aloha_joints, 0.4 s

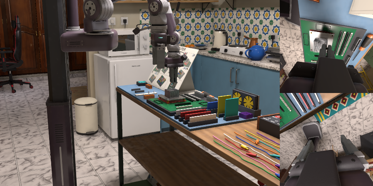R joints 39 9 37 112 0 22 -39, 291 -379 296, 0 0 -100, 0 -100 0, 94. L joints -22 58 17 86 -1 19 127, 448 30 139, 0 0 -100, 97 24 0, 8. Torso joints 914. Base. Camera 39 -1748 512, 12 96 -24, 99 -13 -1
[-0.390, 1.012, 0.303, 1.499, -0.015, 0.325, 2.216, 0.08, 0.689, 0.164, 0.648, 1.949, 0.000, 0.381, -0.689, 1.00, 0.914, 0.000, 0.000, 0.000]

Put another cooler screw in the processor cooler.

[-0.470, 1.216, 0.193, 1.217, -0.004, 0.510, 2.796, 0.00, 0.689, 0.163, 0.648, 1.949, 0.000, 0.382, -0.689, 1.00, 0.914, 0.000, 0.000, 0.000]
